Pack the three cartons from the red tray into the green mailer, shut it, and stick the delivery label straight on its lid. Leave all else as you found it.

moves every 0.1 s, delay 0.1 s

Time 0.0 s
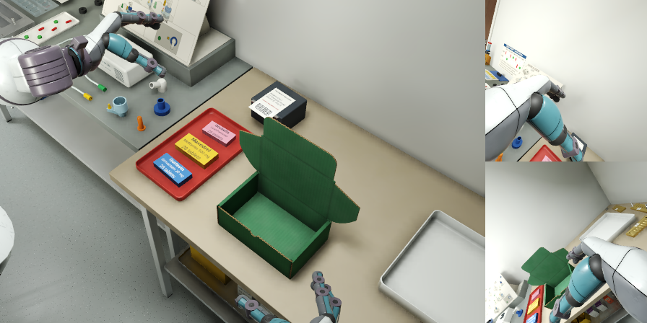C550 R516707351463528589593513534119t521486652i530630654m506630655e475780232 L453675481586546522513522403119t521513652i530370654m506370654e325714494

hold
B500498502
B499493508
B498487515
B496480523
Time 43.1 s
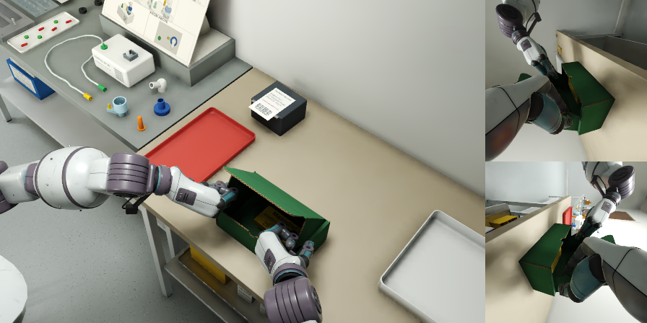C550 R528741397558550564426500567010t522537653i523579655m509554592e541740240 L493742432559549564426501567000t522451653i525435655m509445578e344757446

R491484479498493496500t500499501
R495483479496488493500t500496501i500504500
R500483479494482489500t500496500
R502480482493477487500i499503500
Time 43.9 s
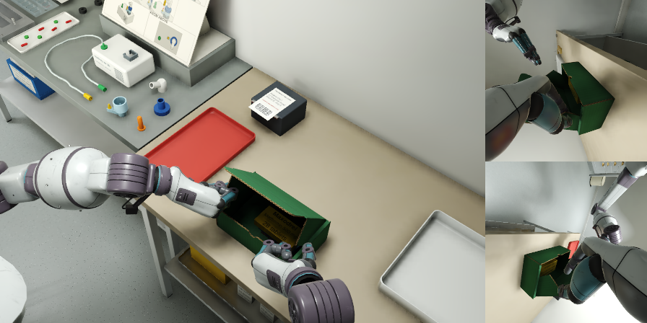C550 R524724383536546581408533522016t521533653i523583655m509554592e543722230 L493742432559549564426501567000t522451653i525435655m509445578e344757446

R491469505491474485500
R489470508491474484500e513486550
R488471512491475484500e512482555
R485474518492476485500e509482561
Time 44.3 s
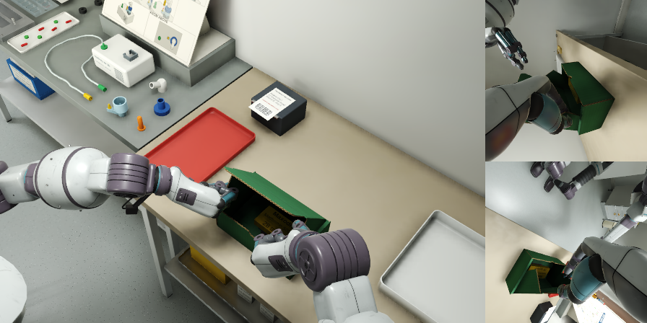C550 R519712385515550585418554482016t521533653i523583655m509554592e548718247 L493742432558549564426501567000t522451653i525435655m509445578e344757446

R481480524492478486500e506483564
R477486532493479487500e502482568
R472491539493480487500e498482572
R477495533495486490500e496485555
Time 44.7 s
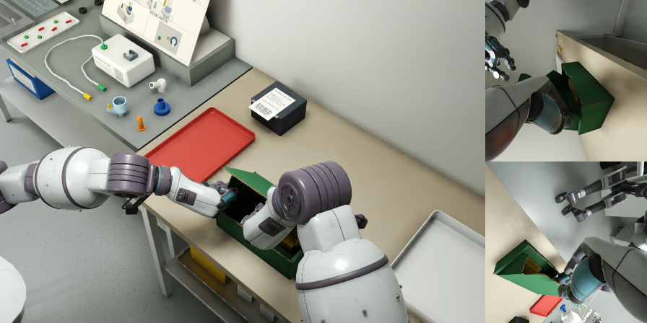C550 R509704396498558582441565452016t521532653i523583655m509554592e551711273 L493742432558549565426500567000t522451653i525435655m509445578e344757445

R489498516497494495500
R498499502
hold
hold
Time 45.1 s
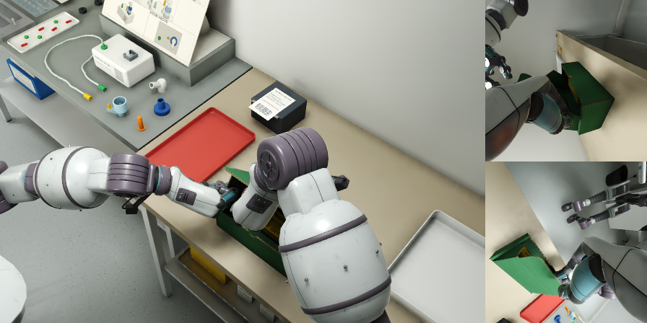C550 R505704402494561579450567445016t521532653i523583655m509554592e549707288 L493742432559549564426501567000t522451653i525435655m509445578e344757446

hold
R504509502
R508517503500499500500t500502500i500497500
R510519505t500505500i501494500
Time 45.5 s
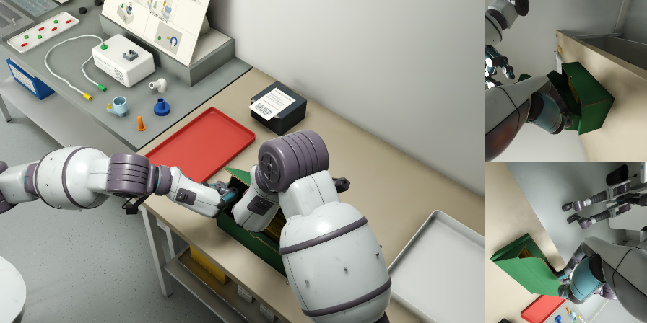C550 R506706403494561579450567444016t521533653i523583655m509554592e550707287 L493742432559549564426501567000t522451653i525434655m509445578e344757445

R509517507i501494500
R508515508t500504500
R507513508501500500500t500503500i500497500
R504509505t500503500i501494500 Lt502473489i506532485
